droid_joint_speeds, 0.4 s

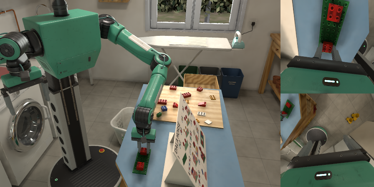R joints 124 73 -107 122 -74 98 -132, 444 -369 412, 0 0 -100, 0 -100 0, 110. L joints 65 16 -93 77 -112 75 9, 598 29 25, 0 0 -100, -82 -57 0, 31. Torso joints 779. Base. Camera 1193 -569 840, -62 60 -50, 71 71 -2

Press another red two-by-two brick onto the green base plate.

[0.01, 0.01, 0.00, 0.01, 0.00, 0.00, 0.01, 0.00, 0.03, 0.02, 0.01, 0.05, 0.01, 0.04, 0.02, 0.56, 0.000, 0.000, 0.000, 0.000]
